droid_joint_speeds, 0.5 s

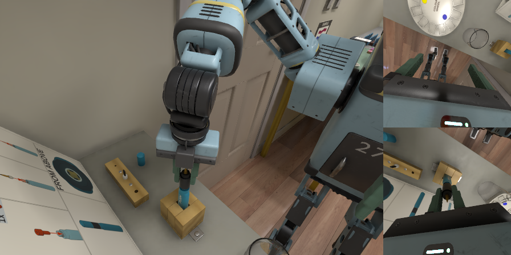R joints -10 140 12 102 132 -61 170, 462 -389 171, 0 0 -100, -48 87 0, 23. L joints 142 3 -97 79 -57 92 -105, 429 -52 291, 0 0 -100, 0 -100 0, 110. Torso joints 466. Base. Camera 714 -219 547, -66 -43 -62, -60 80 7

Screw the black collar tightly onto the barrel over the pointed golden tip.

[0.00, 0.00, 0.00, -0.01, 0.01, -0.01, -0.01, 0.72, 0.00, 0.00, 0.00, 0.01, 0.00, 0.00, 0.01, 0.00, 0.000, 0.000, 0.000, 0.000]
